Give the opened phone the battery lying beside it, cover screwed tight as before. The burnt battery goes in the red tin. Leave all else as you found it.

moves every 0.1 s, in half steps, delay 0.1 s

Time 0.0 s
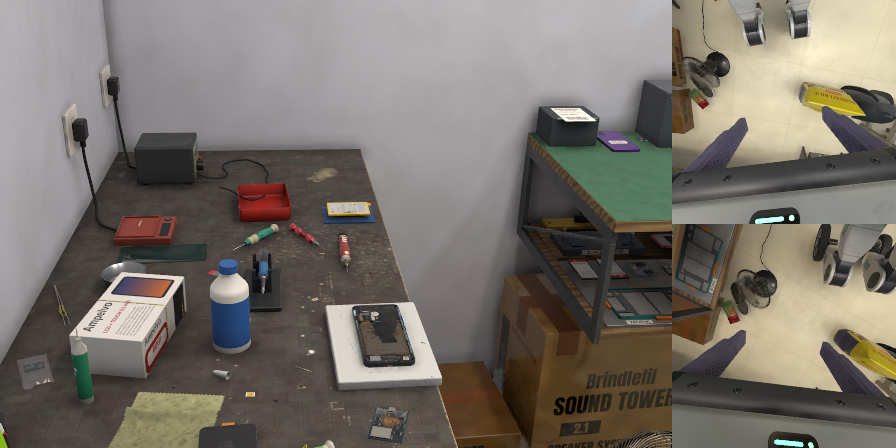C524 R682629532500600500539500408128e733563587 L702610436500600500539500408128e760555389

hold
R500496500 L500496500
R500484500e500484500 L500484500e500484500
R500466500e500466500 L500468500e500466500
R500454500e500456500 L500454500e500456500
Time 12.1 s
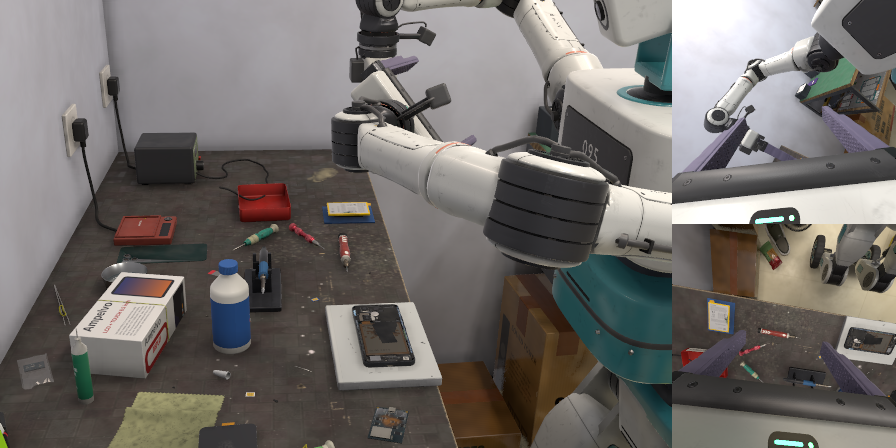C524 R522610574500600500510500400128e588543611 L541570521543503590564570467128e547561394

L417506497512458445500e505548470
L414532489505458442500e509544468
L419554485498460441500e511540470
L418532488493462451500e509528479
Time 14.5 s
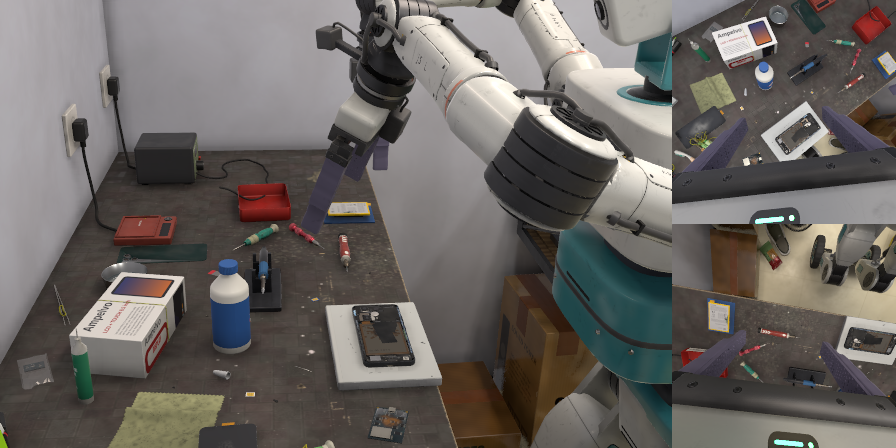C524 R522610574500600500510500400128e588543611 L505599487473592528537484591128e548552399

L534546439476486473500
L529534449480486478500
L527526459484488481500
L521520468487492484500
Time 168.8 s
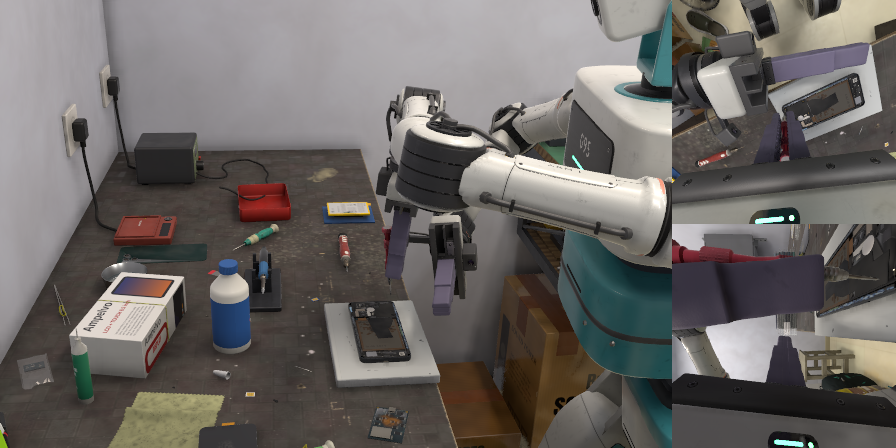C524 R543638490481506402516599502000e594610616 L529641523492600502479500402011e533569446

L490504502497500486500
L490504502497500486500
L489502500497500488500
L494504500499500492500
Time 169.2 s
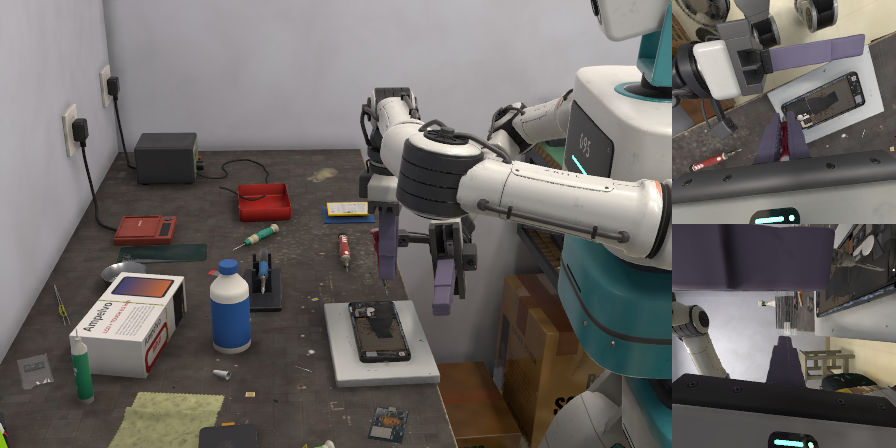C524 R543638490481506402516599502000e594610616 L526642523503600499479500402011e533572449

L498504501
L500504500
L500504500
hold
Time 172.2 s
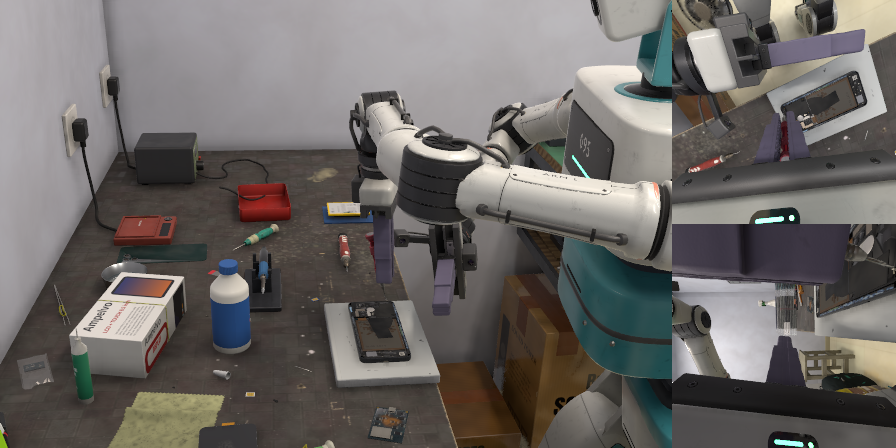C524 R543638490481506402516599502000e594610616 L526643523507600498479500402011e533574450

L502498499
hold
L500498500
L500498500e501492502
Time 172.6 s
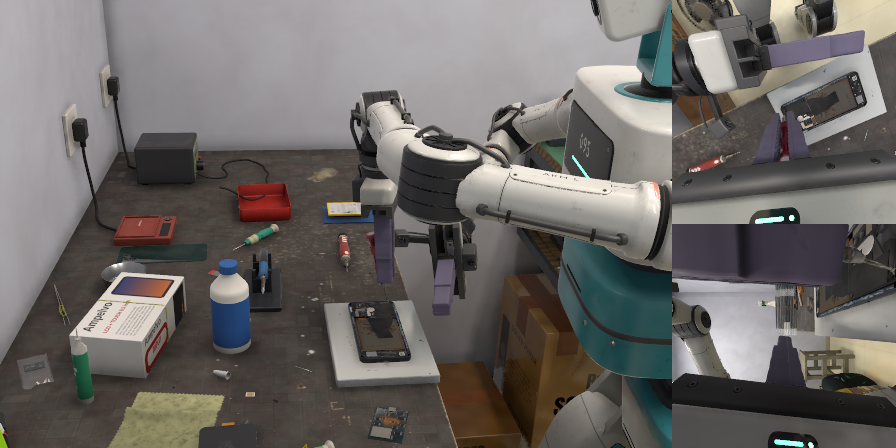C524 R543638490481506402516599502000e594610616 L526643523506600498479500402011e533574450

hold
hold
L500500500
hold
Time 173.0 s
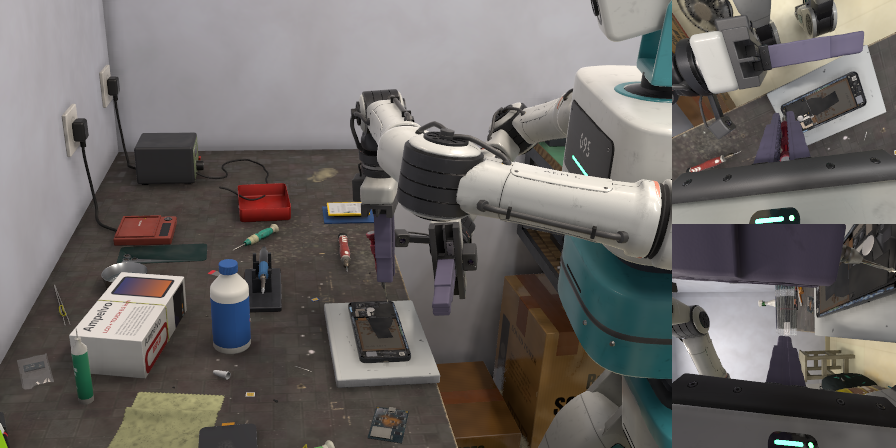C524 R543638490481506402516599502000e594610616 L526643523507600498479500402011e533573450

hold
hold
hold
hold
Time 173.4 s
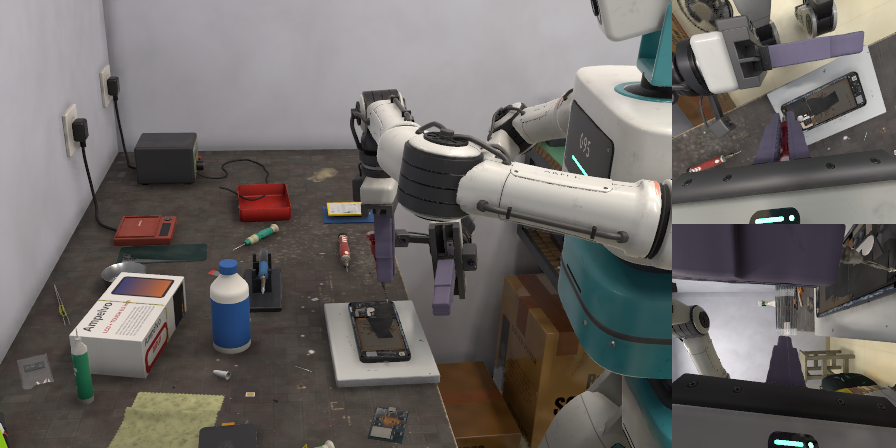C524 R543638490481506402516599502000e594610616 L526643523507600498479500402011e533573450

hold
L504498499501500508500
L506498500504500516500
L508498499505500517500
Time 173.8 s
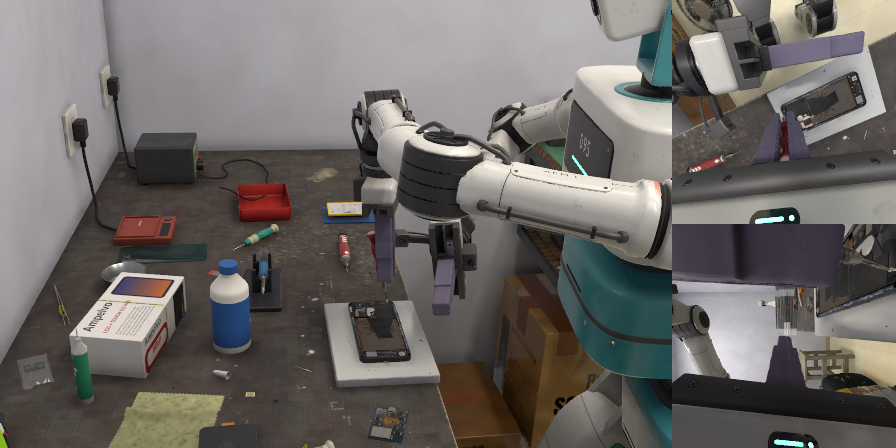C524 R543638490481506402516599502000e594610616 L526643523504600499479500402011e533572449

L507498497502500516500
L506498498502500516500
L506498500504500516500
L506500500504500509500
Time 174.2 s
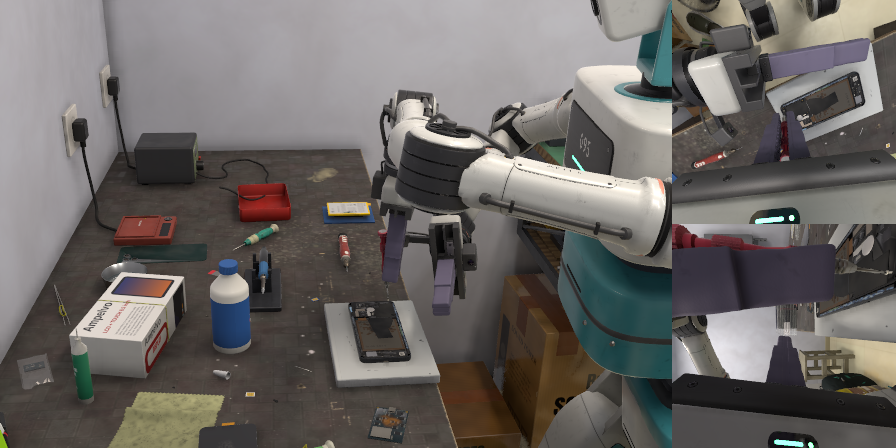C524 R543638490481506402516599502000e594610616 L528642522490600502479499402011e533569446

hold
L500502500
L502502499
hold
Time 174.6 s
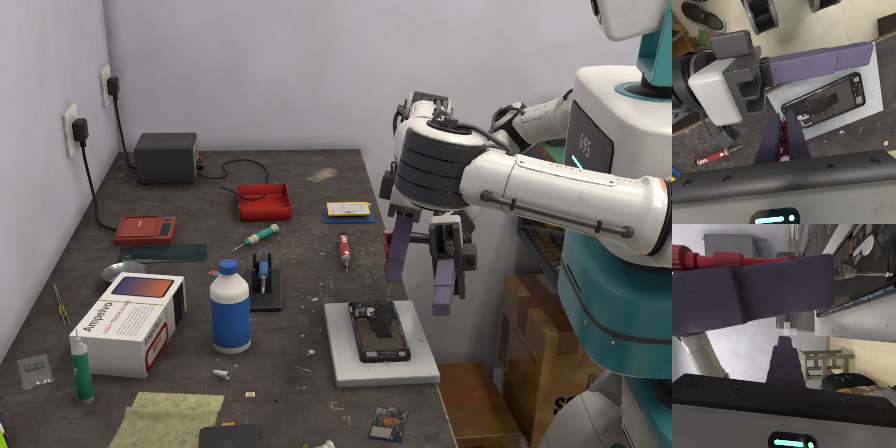C524 R543638490481506402516599502000e594610616 L529643522486599503479500402011e533568445

L500500500
hold
hold
hold
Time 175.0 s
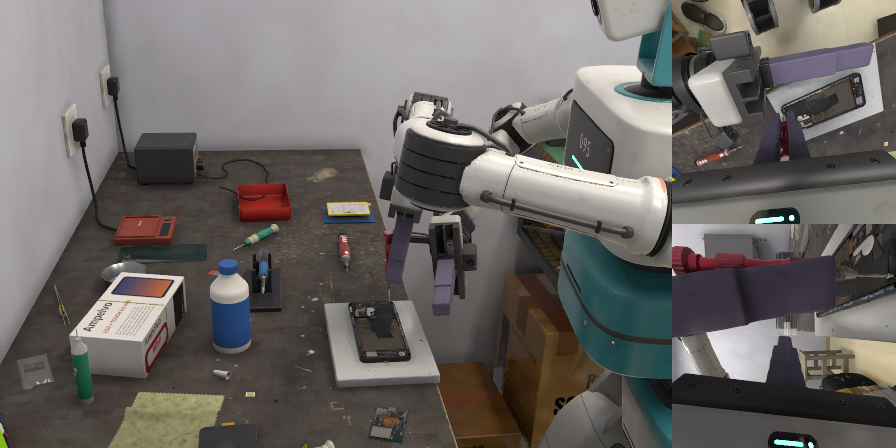C524 R543638490481506402516599502000e594610616 L529643522486599503479500402011e533568445

L500502500
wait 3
L500502500
hold
hold
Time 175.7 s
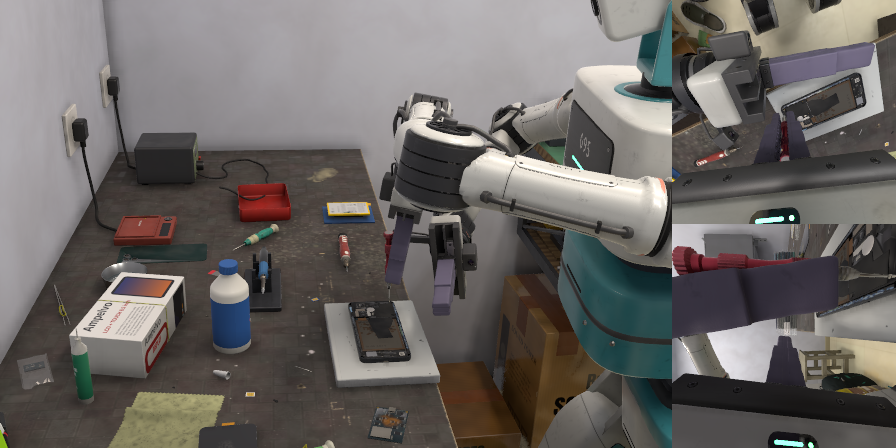C524 R543638490481506402516599502000e594610616 L529643522486599503479500402011e533569446

hold
hold
hold
L500502500
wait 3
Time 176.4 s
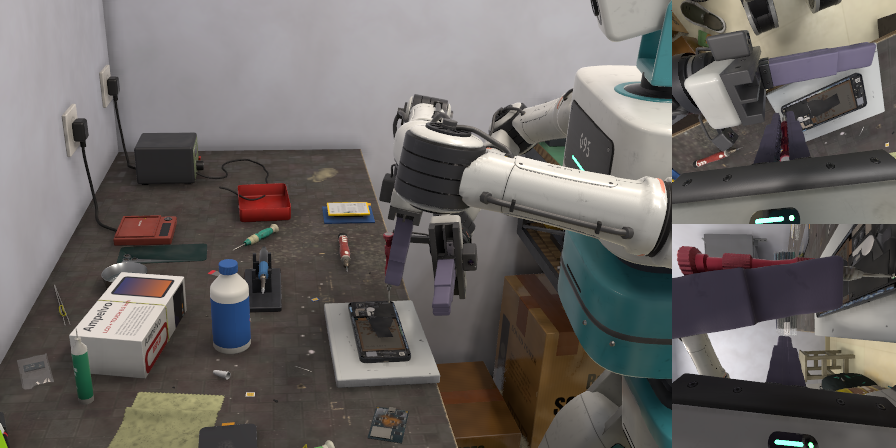C524 R543638490481506402516599502000e594610616 L529644522486599503479500402011e533569446

hold
hold
hold
hold
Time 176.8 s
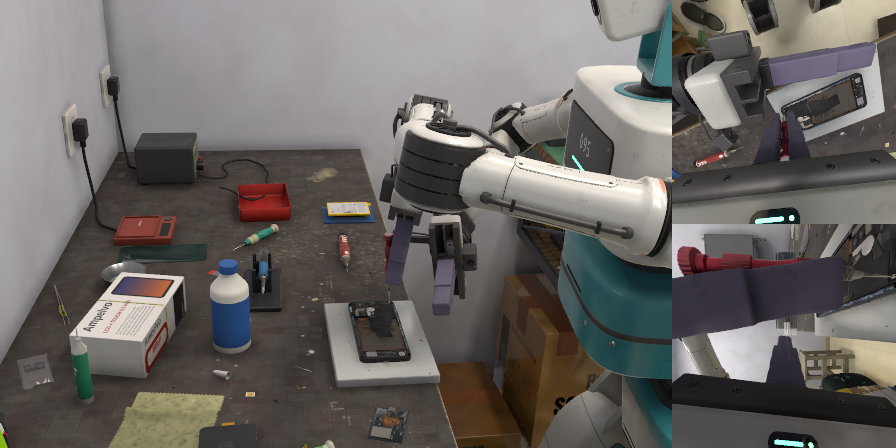C524 R543638490481506402516599502000e594610616 L529644522486599503479500402011e533569446

L500498500
hold
L500496500
hold
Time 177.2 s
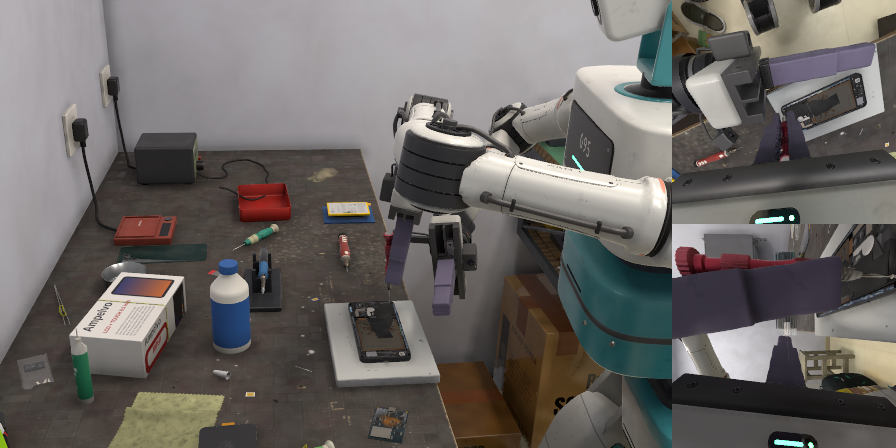C524 R543638490481506402516599502000e594610616 L529643522486599503479500402011e533569446

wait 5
L500502500
hold
hold
hold
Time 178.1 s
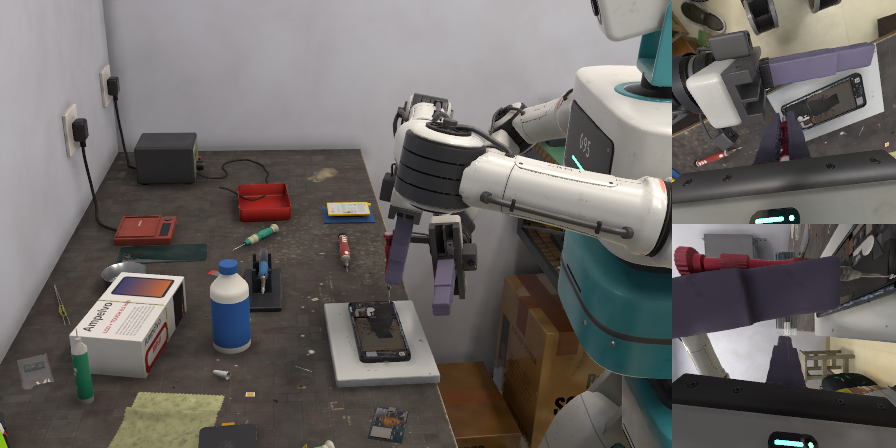C524 R543638490481506402516599502000e594610616 L529643522486599503479500402011e533569446

hold
L500502500
hold
hold
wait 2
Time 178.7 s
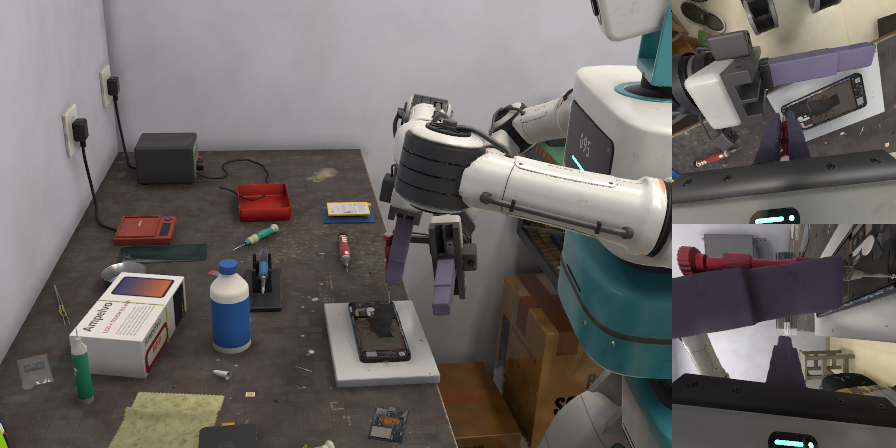C524 R543638490481506402516599502000e594610616 L529644522486599503479500402011e533569446

L500502500
hold
hold
hold
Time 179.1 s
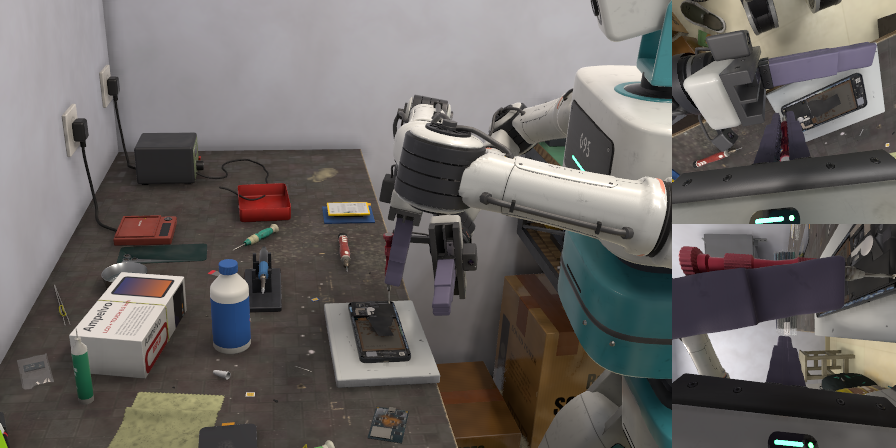C524 R543638490481506402516599502000e594610616 L529644522486599503479500402011e533569446

hold
hold
L500498500
hold
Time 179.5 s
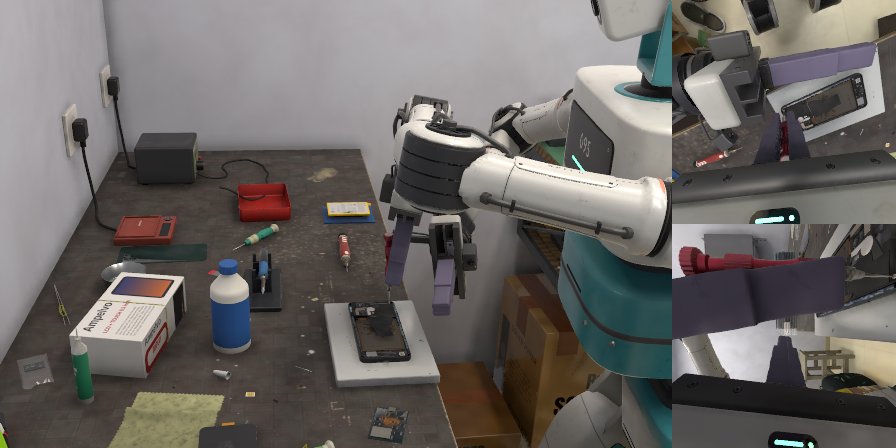C524 R543638490481506402516599502000e594610616 L529644522486599503479500402011e533569446

L500498500
L499496498
hold
L500498500
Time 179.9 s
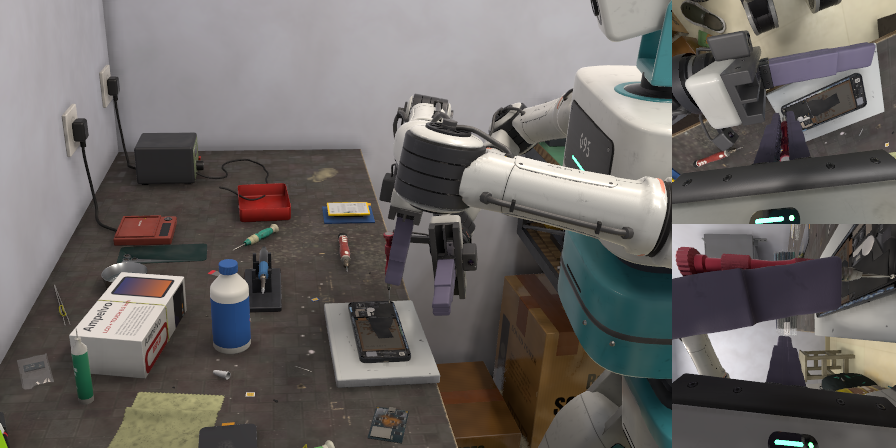C524 R543638490481506402516599502000e594610616 L529643522486599503479500402011e533569445

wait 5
L499500498
hold
hold
hold
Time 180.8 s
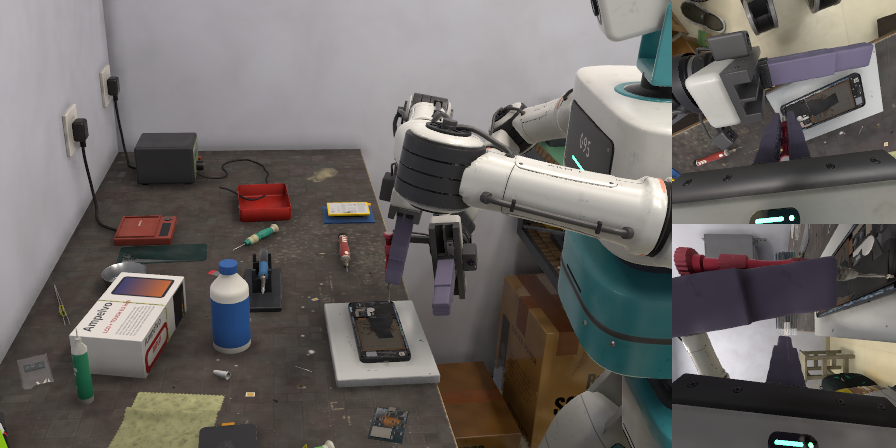C524 R543638490481506402516599502000e594610616 L529643522486599503479500402011e533569445

hold
hold
hold
L500502500
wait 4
L500502500
hold
hold
